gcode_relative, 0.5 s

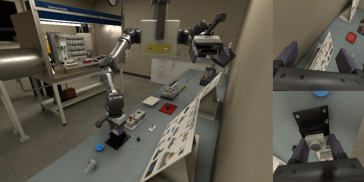R 624 -274 924, -7 -2 -100, -56 -83 6, 51. L 705 99 1324, 85 -8 -51, -9 -100 0, 94. Base. Camera 1186 -161 1394, -92 -1 -39, -2 100 1

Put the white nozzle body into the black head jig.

T1 G91 G1 X3.3 Y1.2 Z-3.4 A0.2 B-1.0 C0.0 S41.4
